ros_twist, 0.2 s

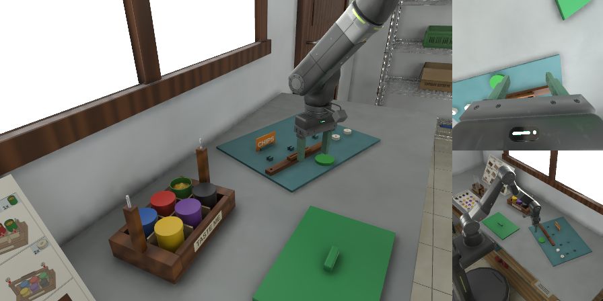R 530 -192 86, 0 1 -100, 49 87 1, 76. Base. Camera 299 574 526, 50 -72 -48, -84 -54 -5

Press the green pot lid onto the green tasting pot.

twist: {linear: {x: -0.029, y: -0.260, z: -0.073}, angular: {x: 0.04, y: -0.01, z: 0.19}}
gripper: {position: 0.076}
cmd_vel: {linear: {x: 0.000, y: 0.000}, angular: {z: 0.00}}
